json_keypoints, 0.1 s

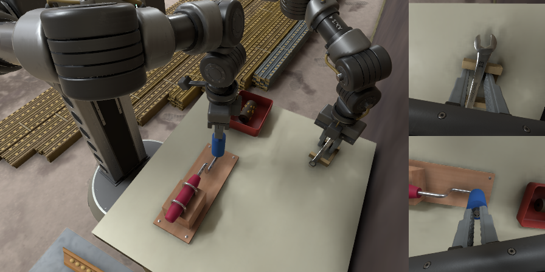R 446 25 133, 0 0 -100, -55 84 0, 11. L 665 261 20, 0 0 -100, 100 -4 0, 25. Base. Camera 704 -339 682, -40 47 -79, 77 64 0
{"right": {"points": [445.4, 25.3, 253.4, 454.2, 12.2, 133.5, 437.2, 38.3, 133.4]}, "left": {"points": [665.3, 260.5, 139.7, 687.7, 259.7, 19.8, 643.1, 261.3, 19.7]}, "base": [0.0, 0.0, 0.000]}

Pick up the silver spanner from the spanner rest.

{"right": {"points": [445.7, 25.4, 251.3, 458.5, 6.0, 131.4, 433.3, 44.6, 131.3]}, "left": {"points": [665.7, 260.6, 139.4, 675.8, 260.2, 19.4, 655.8, 260.9, 19.4]}, "base": [0.1, 0.0, 0.000]}
